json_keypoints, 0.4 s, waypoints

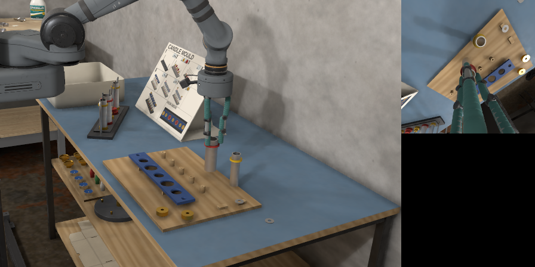R 530 -249 134, 1 -1 -100, -3 -100 1, 34. Base. Camera -215 -1425 693, 48 80 -37, 87 -50 5
{"arm": {"points": [529.4, -247.9, 253.8, 531.2, -222.0, 133.6, 529.5, -275.6, 134.0]}, "base": [0.0, 0.0, 0.000]}

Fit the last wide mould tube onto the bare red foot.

{"arm": {"points": [521.0, -158.5, 287.8, 522.0, -135.6, 167.8, 520.5, -181.6, 167.8]}}
